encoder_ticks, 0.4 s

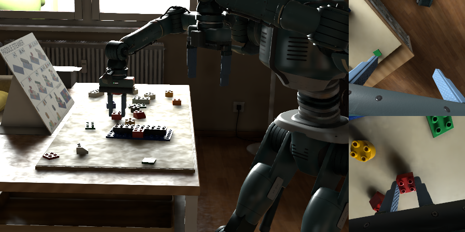R joints 74 88 -90 102 -94 74 -34, 366 -486 34, 0 0 -100, 75 -67 0, 30. L joints 101 22 -81 93 -79 102 -107, 445 57 254, 0 0 -100, 0 100 0, 110. Torso joints 380. Base. Camera 1360 1111 520, -59 -77 -25, -79 61 2
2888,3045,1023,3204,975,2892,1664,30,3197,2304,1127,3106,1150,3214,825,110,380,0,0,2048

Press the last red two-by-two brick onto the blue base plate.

2915,3060,1060,3221,990,2954,1663,1,3197,2304,1127,3106,1150,3214,825,110,380,0,0,2048
